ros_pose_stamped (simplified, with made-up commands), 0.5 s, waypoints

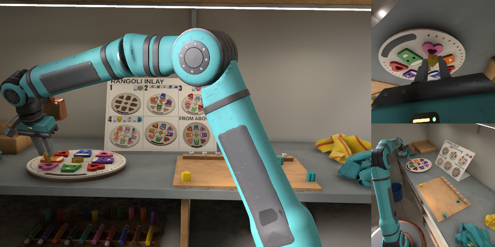R 174 811 73, 42 4 -91, -9 100 0, 25. Camera -779 -64 404, 90 39 -19, 40 -92 2
pose: {position: {x: 0.1744, y: 0.8110, z: 0.0727}, orientation: {x: -0.042, y: 0.976, z: 0.012, w: 0.214}}
gripper: {position: 0.0250}

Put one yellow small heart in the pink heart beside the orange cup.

pose: {position: {x: 0.1832, y: 0.8127, z: 0.0736}, orientation: {x: 0.036, y: 0.999, z: 0.001, w: 0.003}}
gripper: {position: 0.0237}
